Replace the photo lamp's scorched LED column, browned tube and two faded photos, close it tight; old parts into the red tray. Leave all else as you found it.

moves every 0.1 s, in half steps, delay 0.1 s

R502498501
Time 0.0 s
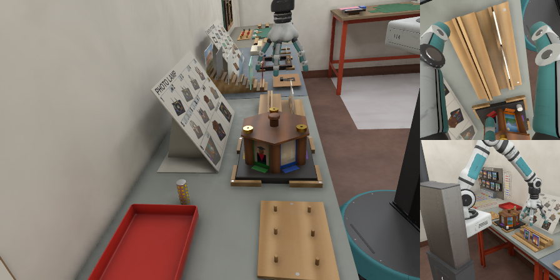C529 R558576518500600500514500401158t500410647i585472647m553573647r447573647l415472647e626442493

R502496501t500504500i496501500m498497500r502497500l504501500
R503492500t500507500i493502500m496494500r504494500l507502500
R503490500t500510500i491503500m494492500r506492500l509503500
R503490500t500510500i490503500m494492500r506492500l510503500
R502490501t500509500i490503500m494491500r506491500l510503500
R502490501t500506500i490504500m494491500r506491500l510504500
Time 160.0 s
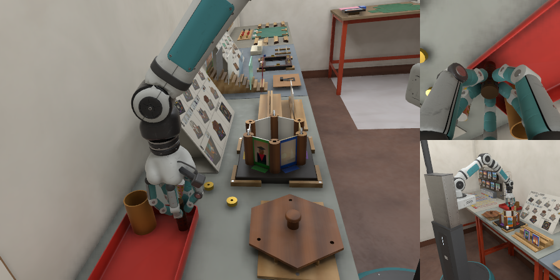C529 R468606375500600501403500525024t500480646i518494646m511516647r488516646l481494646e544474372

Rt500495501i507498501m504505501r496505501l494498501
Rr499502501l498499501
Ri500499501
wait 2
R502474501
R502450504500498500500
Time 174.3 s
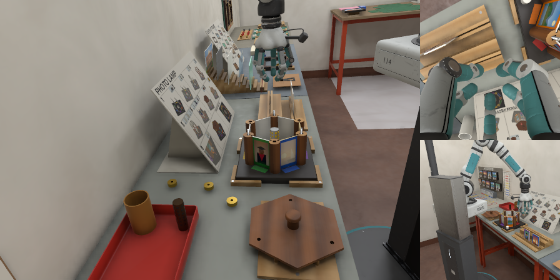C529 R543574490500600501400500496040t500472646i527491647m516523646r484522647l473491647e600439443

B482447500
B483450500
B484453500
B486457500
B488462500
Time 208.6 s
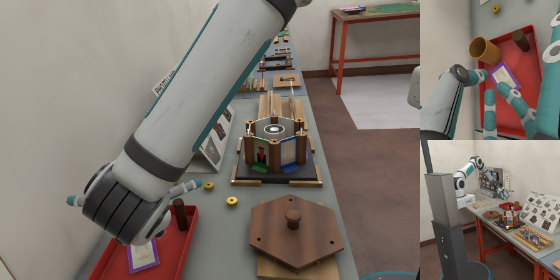C529 R457586354475568569504572430020t500482647i611464631m510515647r489515647l388464630e545480337

R558482586481522516500
R562490591479522514500
R564494595480524513500
R564494595480524513500
R564494592482524514500
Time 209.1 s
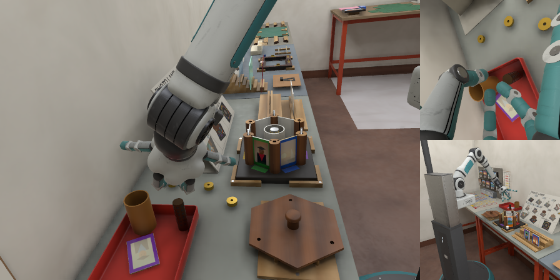C529 R473583377479577560478556420020t500482647i611464631m511515647r489515647l388464630e553461351

R564494592483524512500
R564494592482526511500
R562494594482526511500
R562494594482526511500
R564496592483526510500
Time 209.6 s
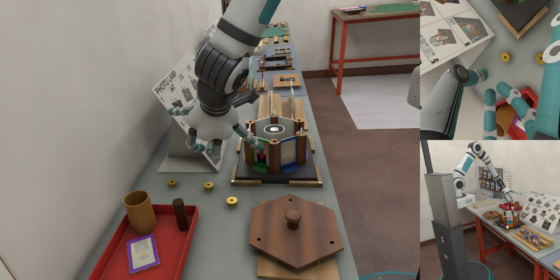C529 R490582402482584551453538420020t500482647i611464631m511515647r489515647l388464630e563450366

R564496592483526510500
R564494592483528510500
R564494592484528508500
R564494592482528507500
R564494592482528507500
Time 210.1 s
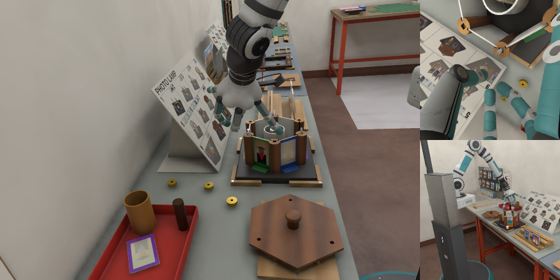C529 R507582427486590540431520430020t500482647i611464631m511515647r489515647l388464630e574445379

R564494592485528506500
R564494592485528506500
R564494592484528505500
R564494592485530504500
R563496589486530502500
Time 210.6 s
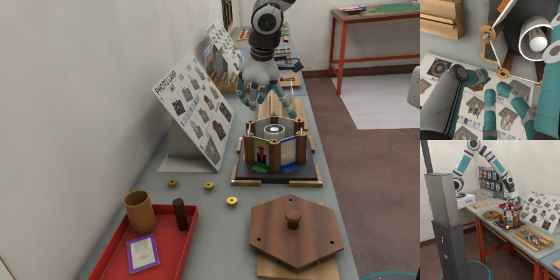C529 R524580452489595529414506449020t500482647i611464631m511515647r489515647l388464630e583443392

R563496589486528502500
R563494589486530502500
R562494591486530502500
R562494591486530502500
R565496591487530500500
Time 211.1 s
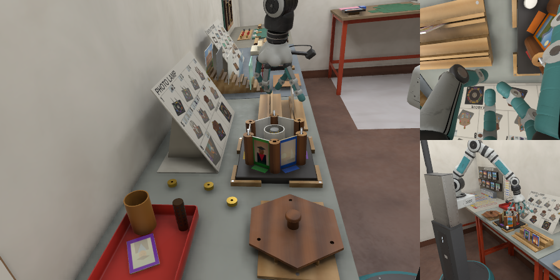C529 R542580477493598517403498475020t500482647i611464631m511515647r489515647l388464630e588447405

R565496591488530499500
R563496589487530498500
R562496588487530498500
R558498586488530496500
R552504574490530497500
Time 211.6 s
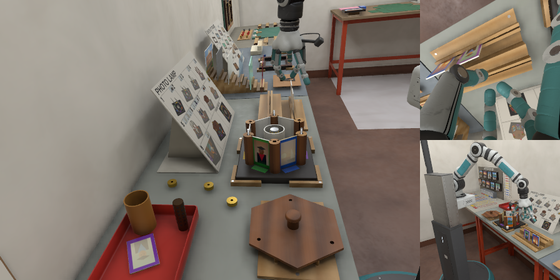C529 R559579501498600505400498504020t500482647i611464631m511515647r489515647l388464630e593456420

R536514549492524497500
R520518527494516498500
R507510510
hold
hold
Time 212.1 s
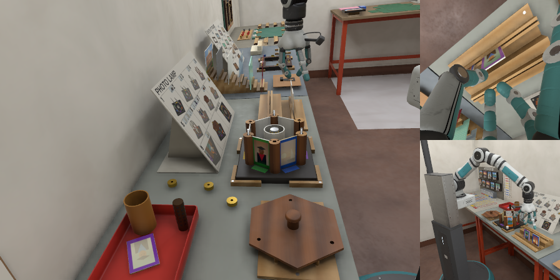C529 R566582511500600499402500519020t500482647i611464631m511515647r489515647l388464630e595465430

hold
hold
hold
R499500494
hold
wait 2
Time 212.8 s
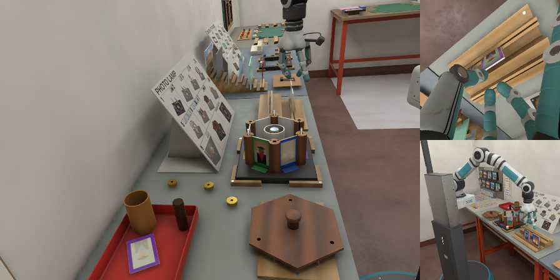C529 R566582511500600499402500519020t500482647i611464631m511515647r489515647l388464630e595465430

R499520494
R498544493503502500500
R498562493
R499566494t500502500i502500498m499498500r501498500l499500499
R501556496t500505500m497495500r503496500
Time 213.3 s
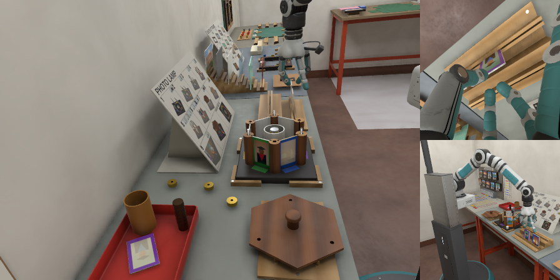C529 R565591510500600500402500520020t500482647i611464631m511515647r489515647l388464630e594468432

R500536497t500505500r503496500
R500514497t500505500m496495500r503496500
R501502498t500505500m496495499r503495500l498499498
R501498498t500505500m496495499r503495500
Rt500506499m495494501r504495499
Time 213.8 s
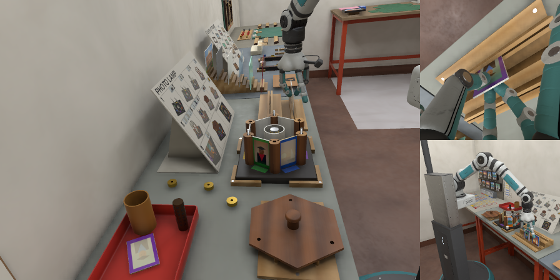C529 R565600510500600500402500520008t500488647i610465632m507510647r492510647l389464631e593473435

R501496498t500506500m495494502r506494502
R501488498t500504497i502499498m496495497r505495498
R501476496t500509494i499500500m494493492r507493493l502501502
R496460482t500514490i496501503m491489488r509489488l506502505
R491446461t500513491i494502505m491490490l508503507
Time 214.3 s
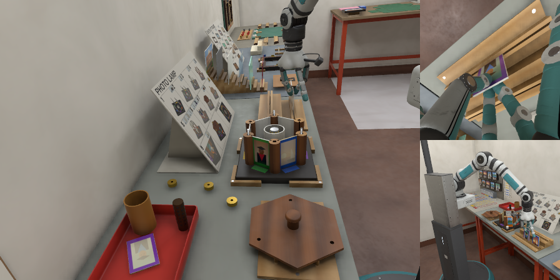C529 R565597510500600500402500520002t500491647i609465632m506506649r494506649l388464630e593471434

R486444435t500513493i495501504m491489491r509489491
R483452412i497501502l506502505
R481460401l506502504
R481462398
R481462398i497501502m491488491
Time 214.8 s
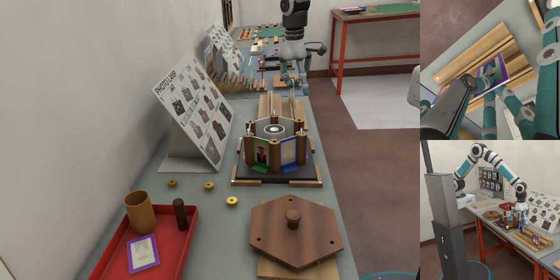C529 R561585491500600501402500520001t500494646i600467640m506507648r494507648l398467638e593455420

R481460401i496501503l504501503
R481460401l505502503
R480462400
R481462398t500512492i502500499l500499500
R481462398l501500500
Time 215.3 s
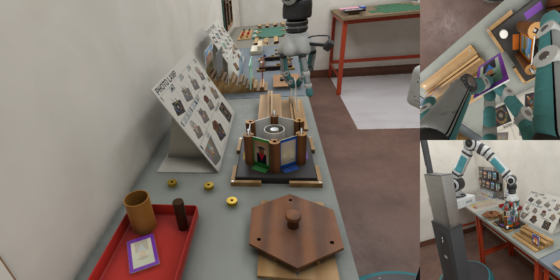C529 R555575464500600501402500520001t500494646i597468642m506507648r494507648l405470643e596442401

R480460400
R480464403498498499500l500500499
R484480411l502501501
R486498425l504501502
R489518454
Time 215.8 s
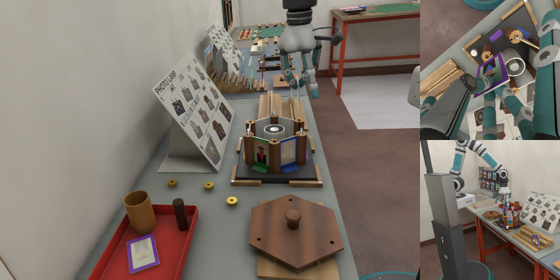C529 R550566437501600501402500519001t500494646i599468641m506507648r494507648l405469642e601434383

R496530482
R500524497
hold
R500498500499500502500
hold
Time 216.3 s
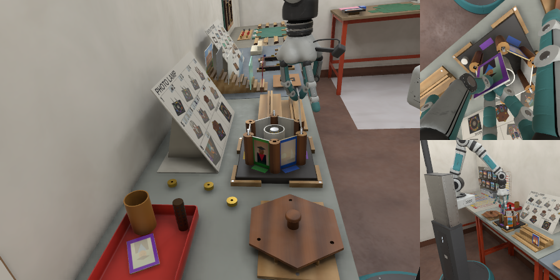C529 R548571431501600501402501519001t500494646i599468641m506507648r494507648l410470645e600435383

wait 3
R502500501
hold
hold
Rm490488491r510489492l501501500
hold
hold
